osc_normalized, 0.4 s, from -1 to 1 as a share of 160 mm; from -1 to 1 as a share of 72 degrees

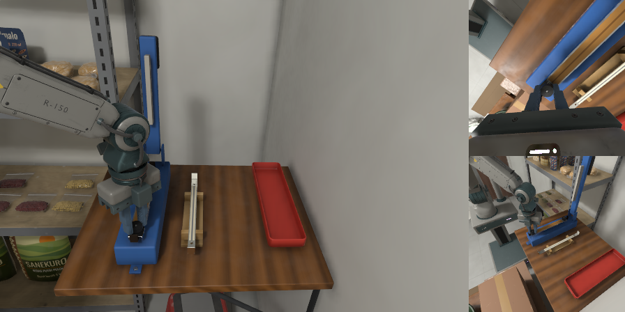R 511 203 90, 0 0 -100, 70 72 0, 24. Base. Camera 636 -307 575, 12 84 -53, 99 -10 7

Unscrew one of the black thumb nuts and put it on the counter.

[0.003, 0.000, -0.001, 0.000, 0.000, -0.395, 0.29, 0.000, 0.000, 0.000]
